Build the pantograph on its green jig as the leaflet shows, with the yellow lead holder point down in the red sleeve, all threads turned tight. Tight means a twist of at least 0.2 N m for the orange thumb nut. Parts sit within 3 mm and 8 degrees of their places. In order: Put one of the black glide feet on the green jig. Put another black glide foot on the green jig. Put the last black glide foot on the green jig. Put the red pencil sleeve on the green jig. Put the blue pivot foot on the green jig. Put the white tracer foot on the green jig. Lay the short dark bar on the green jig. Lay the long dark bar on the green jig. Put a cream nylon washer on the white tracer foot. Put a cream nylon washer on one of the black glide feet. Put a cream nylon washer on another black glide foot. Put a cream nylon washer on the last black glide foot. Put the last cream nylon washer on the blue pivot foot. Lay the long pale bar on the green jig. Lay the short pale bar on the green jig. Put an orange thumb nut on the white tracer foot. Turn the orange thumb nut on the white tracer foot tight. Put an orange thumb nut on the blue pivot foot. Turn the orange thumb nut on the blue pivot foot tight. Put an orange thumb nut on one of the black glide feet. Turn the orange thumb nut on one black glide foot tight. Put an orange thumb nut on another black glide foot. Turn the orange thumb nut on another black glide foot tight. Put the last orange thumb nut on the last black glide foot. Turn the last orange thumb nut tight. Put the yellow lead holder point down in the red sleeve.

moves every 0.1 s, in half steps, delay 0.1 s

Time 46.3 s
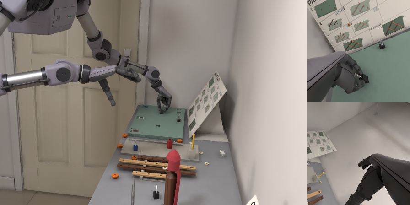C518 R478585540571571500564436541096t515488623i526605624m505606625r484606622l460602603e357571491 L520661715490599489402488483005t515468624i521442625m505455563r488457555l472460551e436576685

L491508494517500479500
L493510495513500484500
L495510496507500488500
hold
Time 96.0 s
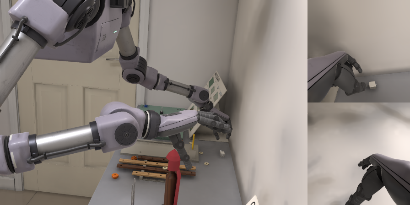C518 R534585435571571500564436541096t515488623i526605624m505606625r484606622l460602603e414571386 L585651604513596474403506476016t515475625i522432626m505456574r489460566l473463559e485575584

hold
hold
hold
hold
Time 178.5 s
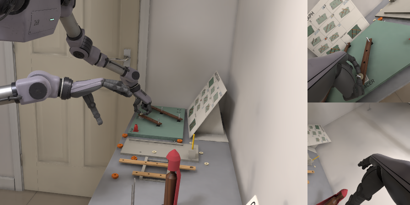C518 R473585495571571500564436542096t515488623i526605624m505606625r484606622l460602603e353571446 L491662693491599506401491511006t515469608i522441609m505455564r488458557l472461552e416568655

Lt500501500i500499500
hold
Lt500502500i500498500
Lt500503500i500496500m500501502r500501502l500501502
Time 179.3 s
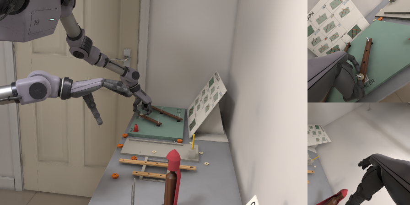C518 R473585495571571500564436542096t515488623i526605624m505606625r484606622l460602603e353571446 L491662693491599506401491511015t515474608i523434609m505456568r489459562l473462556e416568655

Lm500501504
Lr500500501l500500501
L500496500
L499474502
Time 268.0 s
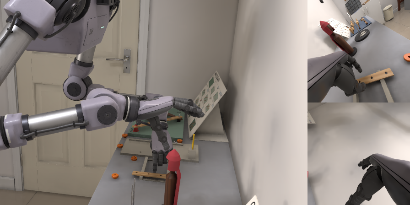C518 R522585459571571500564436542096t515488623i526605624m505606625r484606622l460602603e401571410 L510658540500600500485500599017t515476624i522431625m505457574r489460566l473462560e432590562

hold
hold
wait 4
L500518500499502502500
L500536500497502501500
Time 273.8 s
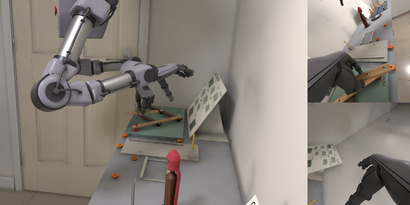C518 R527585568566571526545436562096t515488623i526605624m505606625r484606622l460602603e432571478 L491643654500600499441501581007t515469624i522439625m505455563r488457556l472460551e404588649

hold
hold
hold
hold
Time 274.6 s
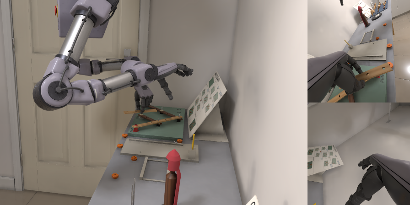C518 R526585570565571527544436563096t515488623i526605624m505606625r484606622l460602603e433571479 L490643655500600499441501580007t515469624i522439625m505455563r488457556l472460551e403588650

L522488574500486500500
L530494590501480498500
L536500603501478498500
L536504612500476500500
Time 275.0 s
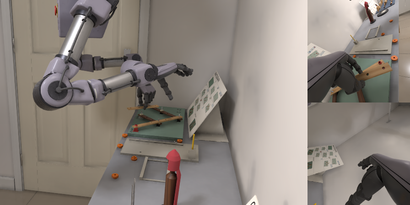C518 R526585570565571527544436563096t515488623i526605624m505606625r484606622l460602603e433571479 L494641669500600499433501574007t515469624i522439625m505455563r488457556l472460551e404585665

L536510608500476500500
L534514596501478498500t503480494
L526522575501484498500
L521528560501488498500
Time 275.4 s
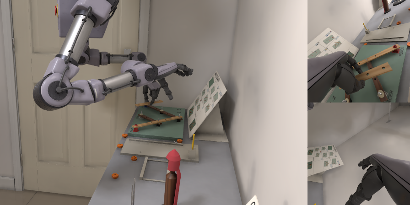C518 R526585570565571527544436563096t515488623i526605624m505606625r484606622l460602603e433571479 L502643691500600499422501562007t515469624i522439625m505455563r488457556l472460551e411580679

L512532535501492498500
L505532513
L500524500
L501510498502500501500
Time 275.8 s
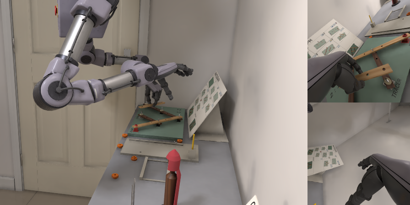C518 R526585570565571527544436563096t515488623i526605624m505606625r484606622l460602603e433571479 L504649700501600499418502557007t514469624i522439625m505455563r488457556l472460551e416580681

L500500500
hold
hold
hold
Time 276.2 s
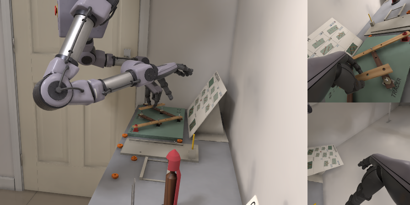C518 R526585570565571527544436563096t515488623i526605624m505606625r484606622l460602603e433571479 L505650699501600499418501557007t514469624i522439625m505455563r488457556l472460551e417581680

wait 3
L501506509500504500500
L501514518502508501500
L501516518
L503514510500504500500
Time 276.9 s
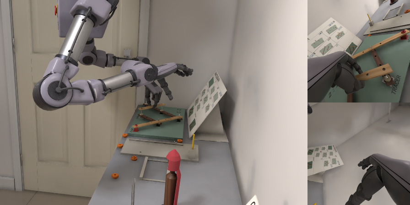C518 R526585570565571527544436563096t515488623i526605624m505606625r484606622l460602603e433571479 L505652701501600500420501559007t514469624i522439625m505455563r488457556l472460551e419581681

L501512503
L499512502
L500516500
L500520500
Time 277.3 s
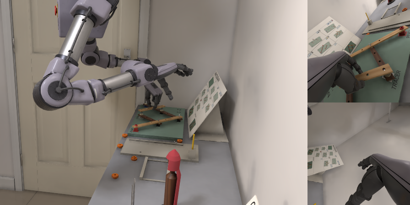C518 R526585570565571527544436563096t515488623i526605624m505606625r484606622l460602603e433571479 L505655703501600500421501561007t514469624i522439625m505455563r488457556l472460551e421581681

L501520498
L500516500
L500510500
hold
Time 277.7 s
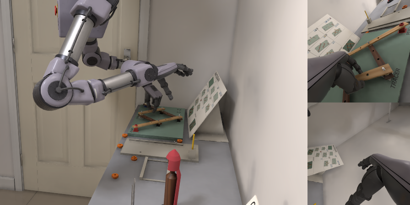C518 R526585570565571527544436563096t515488623i526605624m505606625r484606622l460602603e433571479 L505659703501600500421501561007t514469624i522439625m505455563r488457556l472460551e424582679

hold
Lt504485495i499514495
Lt501495499i499505499
Lt500501500i500499500
hold
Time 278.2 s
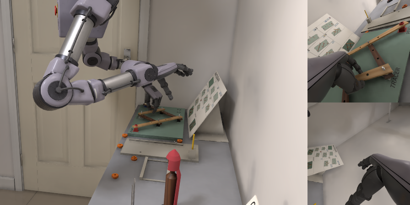C518 R526585570565571527544436563096t515488623i526605624m505606625r484606622l460602603e433571479 L505659703501600500421501561008t514470624i522438625m505455563r488457556l472460551e424582679

Lt500501500
Li500499500
Lt500503500i500497500
Lt501507500i501493500m500501503r500501503l500501502
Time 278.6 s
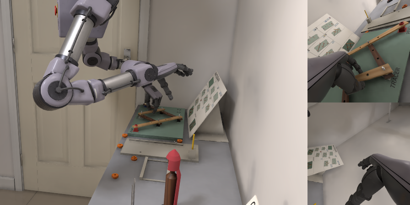C518 R526585570565571527544436563096t515488623i526605624m505606625r484606622l460602603e433571479 L505659703501600500421501561011t514472624i522437625m505455563r488457556l472460551e424582679

Lt501506500m500501507r500502506l500501504
Lt501503500m500501509r500503507l500501504
Lr500502506l500501505
Lm500500504r500501504l500501504
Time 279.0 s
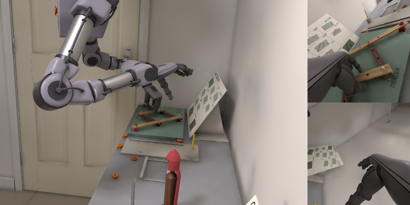C518 R526585570565571527544436563096t515488623i526605624m505606625r484606622l460602603e433571479 L505659703501600500421501561019t515478624i523430625m505457569r489459561l472461554e424582679

L500494500m500500503r500500503l500501504
L500470500l500501502
L495444502503496499500
L474430507509476493500
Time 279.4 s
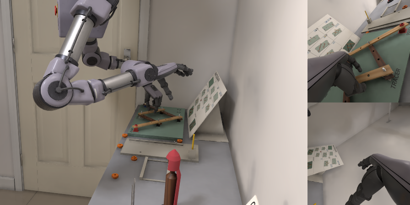C518 R526585570565571527544436563096t515488623i526605624m505606625r484606622l460602603e433571479 L505656703501600500421501561019t515477624i523430625m505457574r489460566l473462559e422581680

L452428506516454487500
L442450500517446485500
L451476499517448485500
L465496501516458487500
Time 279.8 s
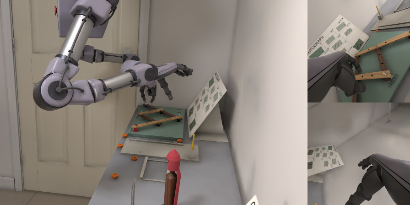C518 R526585570565571527544436563096t515488623i526605624m505606625r484606622l460602603e433571479 L497643704506599511407501538019t515477624i523430625m505457574r489460566l473462559e399575682

L471506501515468491500
L482508501509482495500
L494504500503492499500
hold
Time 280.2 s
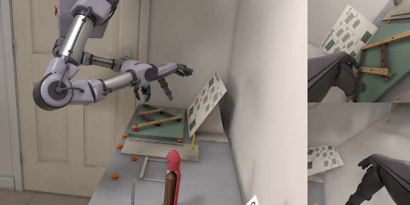C518 R526585570565571527544436563096t515488623i526605624m505606625r484606622l460602603e433571479 L491643704508597521401505515019t515477624i523430625m505457574r489460566l473462559e390575674

hold
hold
hold
B499498497
B496491490
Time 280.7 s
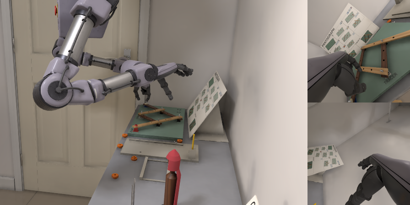C518 R526585570565571527544436563096t515488623i526605624m505606625r484606622l460602603e433571479 L491643705508597522401505514019t515477624i523430625m505457574r489460566l473462559e390576674

B493482480
B488473468
B484465457
L499502497 B479457448
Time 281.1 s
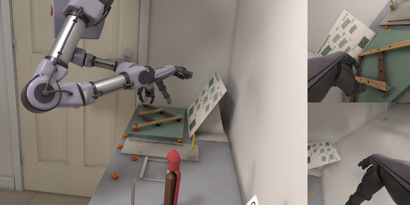C518 R524585555567571522548436559096t515488623i526605624m505606625r484606622l460602603e426571473 L498643692510597521402505521019t515477624i523430625m505457574r489460566l473462559e394576669

B476450440
B473445433
B471442428
B469439425
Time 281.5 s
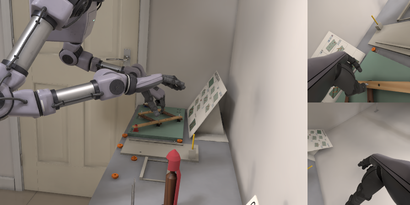C518 R513585515570571510558436550096t515488623i526605624m505606625r484606622l460602603e404571453 L512643654513597519408505538019t515477624i523430625m505457574r489460566l473462559e405576652

B469438424
B469438424
B469439424
B470441426
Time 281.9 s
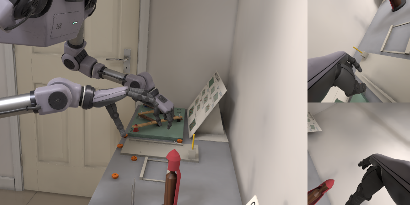C518 R489585470570571494568436535096t515488623i526605624m505606625r484606622l460602603e369571434 L520643606517597516419505558019t515477624i523430625m505457574r489460566l473462559e414576628

B472445432
B475449438
B479456446
B483463455
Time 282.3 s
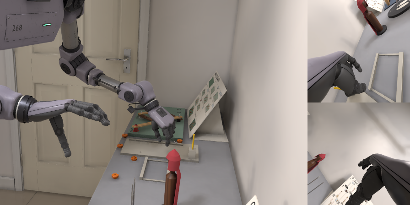C518 R460585436568571480573436522096t515488623i526605624m505606625r484606622l460602603e335571424 L517643563520597512431505573019t515477624i523430625m505457574r489460566l473462559e418576605

B487472465
B491481476
B495490487
hold
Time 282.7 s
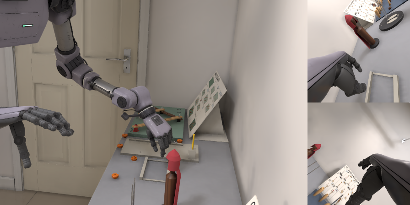C518 R445585422566571474575436515096t515488623i526605624m505606625r484606622l460602603e316571422 L513643544521597510439505579019t515477624i523430625m505457574r489460566l473462559e418576592

hold
hold
hold
hold
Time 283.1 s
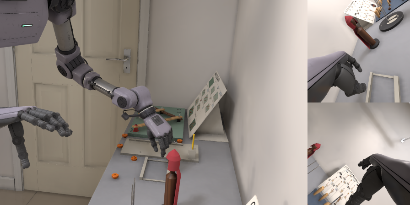C518 R445585422566571474575436514096t515488623i526605624m505606625r484606622l460602603e315571422 L513643544521597510439505579019t515477624i523430625m505457574r489460566l473462559e418576592

L489496511504482495500
L479492524509464489500
L467496534514450482500
L462500541517440479500
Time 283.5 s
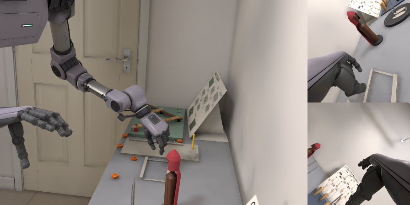C518 R445585422566571474575436514096t515488623i526605624m505606625r484606622l460602603e314571422 L510642547523596518427505568019t515477624i523430625m505457574r489460566l473462559e413577590

L458506545524430477500
L457510552531422478500
L457514554535416482500
L458518556538414485500
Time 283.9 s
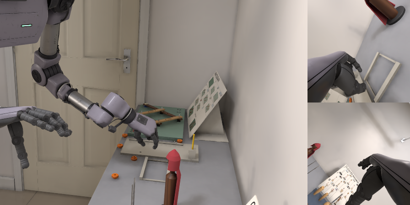C518 R444585422565571474575436514096t515488623i526605624m505606625r484606622l460602603e314571422 L501643559520587546403509524019t515477624i523430625m505457574r489460566l473462559e398581577

L460524555538416492500
L463528554538420496500
L468536547534428501500
L474546541530438506500
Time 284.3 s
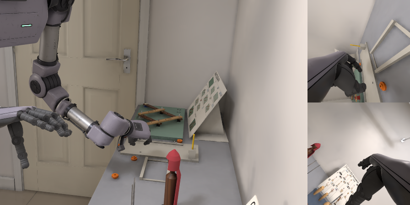C518 R444585422566571474575436514096t515488623i526605624m505606625r484606622l460602603e314571422 L492648571489571570406515469019t515477624i523430625m505457574r489460566l473462559e402588561

L482550529521456506500
L492548514512478503500
L496536505
L497518501
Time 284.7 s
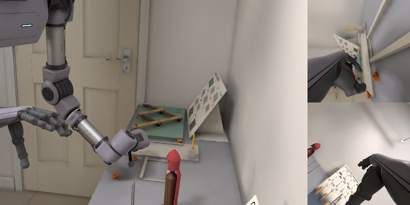C518 R445585422566571474575436514096t515488623i526605624m505606625r484606622l460602603e314571422 L488658576468561572417518448019t515477624i523430625m505457574r489460566l473462559e415591552

L500504500
hold
hold
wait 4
L500520500
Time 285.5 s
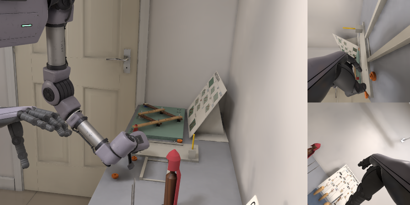C518 R444585422566571474575436514096t515488623i526605624m505606625r484606622l460602603e314571422 L488659576468561572416518448019t515477624i523430625m505457574r489460566l473462559e416592552

L499538502
L500540500
L502530501
L500518500
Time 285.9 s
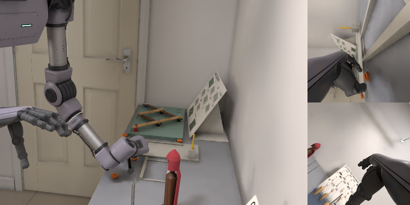C518 R444585422566571474575436514096t515488623i526605624m505606625r484606622l460602603e314571422 L488665576468561572416518448019t515477624i523430625m505457574r489460566l473462559e419592549

hold
hold
hold
Lt500497500i500502500
Lt500495500i499505500
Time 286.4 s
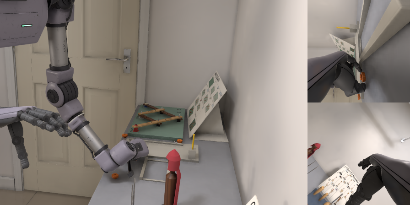C518 R444585422566571474575436514096t515488623i526605624m505606625r484606622l460602603e314571422 L488667576468561572416518448019t515477624i523430625m505457574r489460566l473462559e421592549

Li499509500
Lt500496500i499503500
Lt500496500i500501500
Lt501496499i500502499
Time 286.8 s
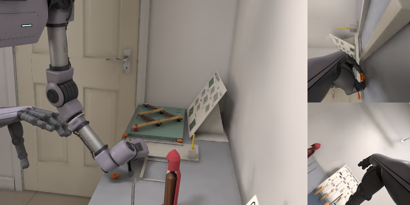C518 R444585422566571474575436514096t515488623i526605624m505606625r484606622l460602603e314571422 L488667576468561572416518448012t515473624i522435625m505457574r489460566l473462559e420592549

Lt501493498i499508498m500500497r500500498l500500498
Lt501490497i499512496r500500497
Li499511497m500500497l500500497
Li499511497m500500497r500500497
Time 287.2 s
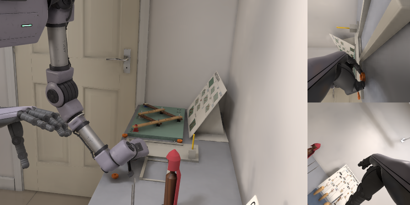C518 R444585422566571474575436514096t515488623i526605624m505606625r484606622l460602603e314571422 L488667576468561572416518448010t514471624i522436625m505457572r489460564l473462557e420592549

Lm500500497r500500497l500500498
Lt503490498m500500497l500500498
Lm500500497r500500497l500500498
L500488500
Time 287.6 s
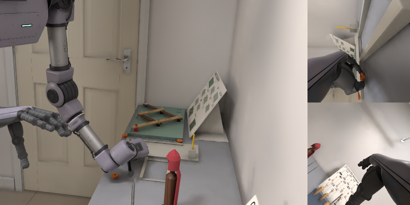C518 R445585422566571474575436514096t515488623i526605624m505606625r484606622l460602603e314571422 L488667576468561572416518448010t514471624i522437625m505457568r489460561l473462555e420592549

L500464500497500501500m500500497r500499497l500499498
L516444493486500497500t502491498i499508498m500500497l500499498
L539434484470504488500t502493498i499507498r500499498
L563438474453510483500t500496499i500503499m500499498r500499498l500499499
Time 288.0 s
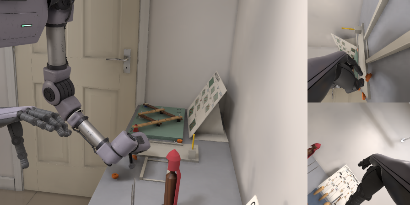C518 R444585422566571474575436514096t515488623i526605624m505606625r484606622l460602603e314571422 L490659575470567568417516447000t516463622i521444623m505457565r488459557l473461552e417592552

L576450468441512480500t500496499i500503499r500499499l500499499
L566468471447510483500t499507502i501493502m500500510r500502510l500501508
L535486482471504491500t499504502i500496502r500502509l500502507
Lt499507503i500494503r500501508l500501507
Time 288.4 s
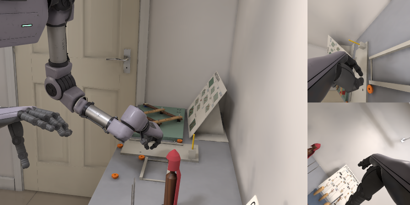C518 R445585422566571474575436514096t515488623i526605624m505606625r484606622l460602603e314571422 L504651568484590540414508449000t516464623i521443624m505457568r489460561l473462556e415590562

Lt500502501i500498501l500500502
Lm500500501
hold
L496484505
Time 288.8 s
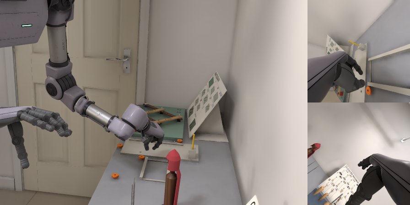C518 R445585422566571474575436514096t515488623i526605624m505606625r484606622l460602603e314571422 L504651568484591539414507449005t515468624i522439625m505457574r489460566l473462559e416589563

L489460511
L484458519
L477474525
L481488520
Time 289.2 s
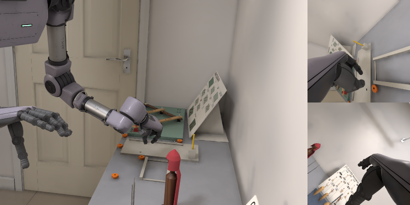C518 R445585422566571474575436514096t515488623i526605624m505606625r484606622l460602603e314571422 L502644571484591539414507449005t515468624i522439625m505457574r489460566l473462559e413588567

hold
hold
hold
hold
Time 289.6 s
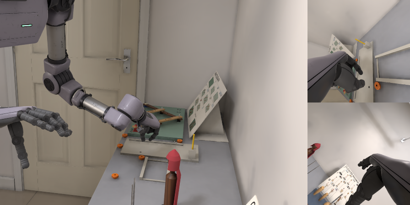C518 R445585422566571474575436514096t515488623i526605624m505606625r484606622l460602603e314571422 L500643572484591539414507449005t515468624i522439625m505457574r489460566l473462559e411587571

Lt500503501i500496502m500500502
Lt499514503i501486503m500498516
Lt500527502i502474503m500486536
Lt500533499i503468499m500455546
Lt501531496m500441534
